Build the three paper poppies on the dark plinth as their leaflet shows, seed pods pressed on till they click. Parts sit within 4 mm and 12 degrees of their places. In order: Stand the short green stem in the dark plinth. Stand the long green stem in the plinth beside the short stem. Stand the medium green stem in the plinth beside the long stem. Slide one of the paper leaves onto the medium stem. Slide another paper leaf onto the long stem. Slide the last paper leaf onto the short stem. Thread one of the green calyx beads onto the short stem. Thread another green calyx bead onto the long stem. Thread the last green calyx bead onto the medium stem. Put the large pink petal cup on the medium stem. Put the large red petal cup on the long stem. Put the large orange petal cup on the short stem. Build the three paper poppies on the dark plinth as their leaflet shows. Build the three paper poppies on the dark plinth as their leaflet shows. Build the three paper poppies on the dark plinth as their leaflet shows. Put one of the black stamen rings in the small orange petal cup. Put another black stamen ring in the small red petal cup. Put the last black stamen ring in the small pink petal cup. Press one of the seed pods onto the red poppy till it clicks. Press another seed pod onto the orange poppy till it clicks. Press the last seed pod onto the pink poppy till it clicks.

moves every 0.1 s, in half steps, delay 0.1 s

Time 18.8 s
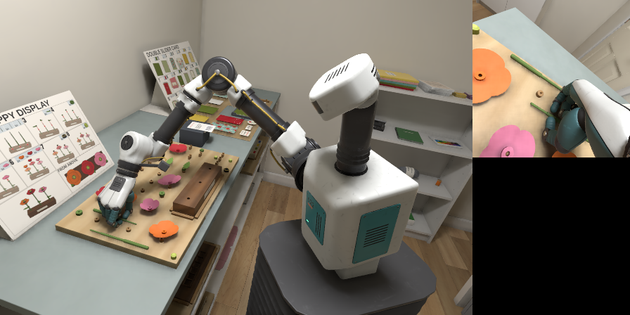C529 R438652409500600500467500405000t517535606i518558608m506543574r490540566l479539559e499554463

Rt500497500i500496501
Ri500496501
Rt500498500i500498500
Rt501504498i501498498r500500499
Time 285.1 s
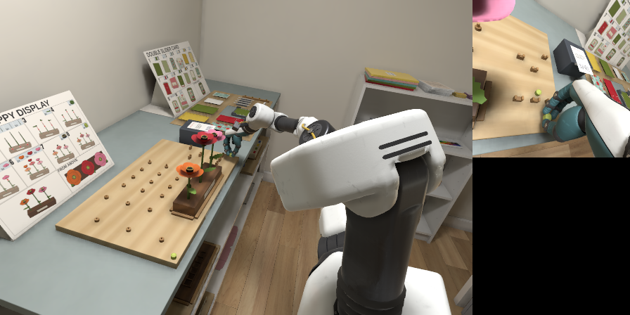C529 R514637507499600500428499570005t515536624i524556626m505556625r490543556l478542551e571579422

R501388443494472508500
R496388434494472508500
R493394430493472505500
R483400423494470504500
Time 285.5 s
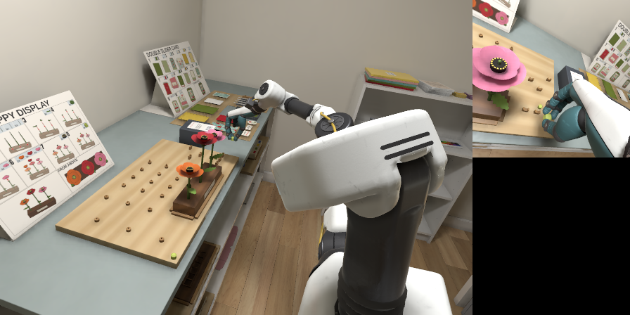C529 R514615497493600495416497555005t515536624i524556626m505556625r490543556l478542551e578572419

R473410414495470502500
R458424407498470499500
R447438402501470498500
R439450400504470497500
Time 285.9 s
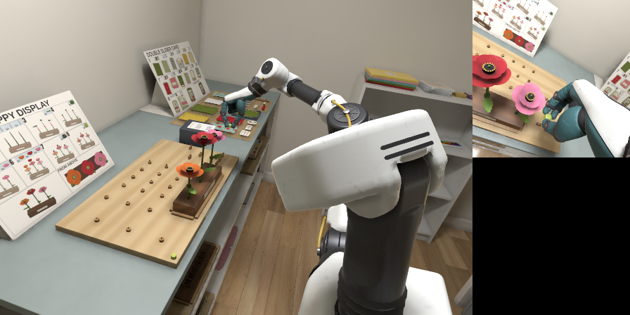C529 R508596480493599491407496536005t515536624i524556626m505556625r490543556l478542551e581564416

R437458401506470496500
R442466408508470497500
R449476420509470495500
R467488444508476497500
